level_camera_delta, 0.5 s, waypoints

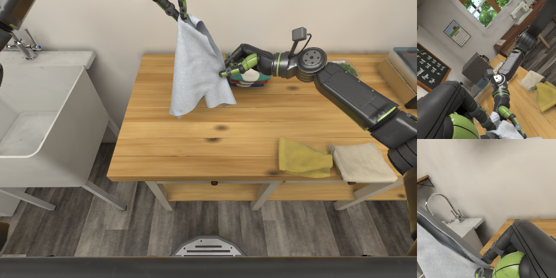R 39 350 460, -89 38 -26, -33 -13 93, 0, tips 15 38 125, 16 53 126, 6 45 63, -10 43 56, -22 42 51. L -52 191 436, 38 92 7, -92 37 14, 0, tips 14 -33 124, 18 -46 124, 7 -45 63, -10 -43 56, -22 -42 51. Base. Head 0 56. Camera 1427, 0 84 55, 100 0 0

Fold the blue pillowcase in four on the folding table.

R538477505521502476501t502521492i504479491m500500500r500500500l500500500 L490514512512494508500t502482494i503515492m500500500r500500500l500500500 E500500
